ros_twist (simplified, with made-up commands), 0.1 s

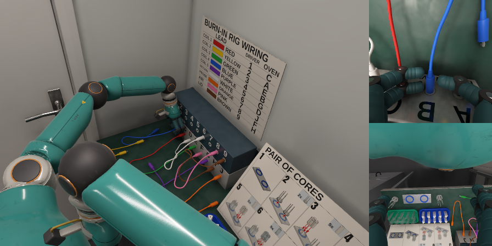R 197 -63 326, 1 0 -100, 0 100 0, 126, tips 0 -75 146, 12 74 147, -12 74 147. L 646 448 36, 13 -14 -98, 3 99 -14, 18, tips 0 18 129, 12 -17 131, -12 -17 130. Base. Camera 169 -317 840, 43 63 -64, 85 -52 6

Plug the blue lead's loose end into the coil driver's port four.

right_twist: {linear: {x: 0.000, y: 0.000, z: 0.000}, angular: {x: 0.00, y: 0.00, z: 0.00}}
right_gripper: {position: 0.126}
right_thumb: {thumb_x: 0.000, thumb_y: 0.000, thumb_z: 0.000}
right_index: {index_x: 0.000, index_y: 0.000, index_z: 0.000}
right_middle: {middle_x: 0.000, middle_y: 0.000, middle_z: 0.000}
left_twist: {linear: {x: -0.004, y: 0.004, z: 0.016}, angular: {x: 0.00, y: 0.00, z: 0.00}}
left_gripper: {position: 0.018}
left_thumb: {thumb_x: 0.000, thumb_y: 0.000, thumb_z: 0.000}
left_index: {index_x: 0.000, index_y: 0.000, index_z: 0.000}
left_middle: {middle_x: 0.000, middle_y: 0.000, middle_z: 0.000}
cmd_vel: {linear: {x: 0.000, y: 0.000}, angular: {z: 0.00}}
